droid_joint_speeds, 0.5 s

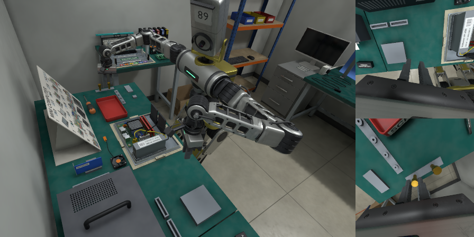R joints 84 85 -95 93 -91 79 -62, 379 -496 53, 0 0 -100, 94 -33 0, 18. L joints 129 78 -111 121 105 -100 23, 340 330 219, 0 0 -100, -34 -94 0, 21. Torso joints 372. Base. Camera 677 675 777, -47 -60 -64, -84 52 13

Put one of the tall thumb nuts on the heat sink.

[0.13, 0.01, 0.16, 0.17, 0.00, 0.30, -0.08, 0.91, 0.00, 0.00, 0.00, 0.00, 0.00, 0.00, 0.00, 0.81, 0.000, 0.000, 0.000, 0.000]
